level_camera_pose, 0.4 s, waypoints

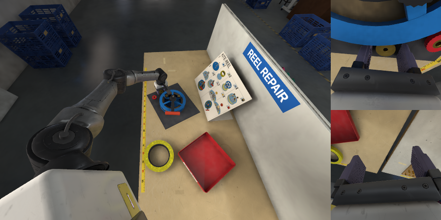R 398 381 -190, 0 100 0, 61 0 -79, 94. L -34 724 595, 0 100 0, -91 0 -41, 51. Head 52 60. Camera 742, 0 87 49, 100 0 0
R599595203500600500561500421094 L491681399500600500409500459051 E500500

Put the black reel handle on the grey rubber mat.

L494666396500600500407500463052 E499500
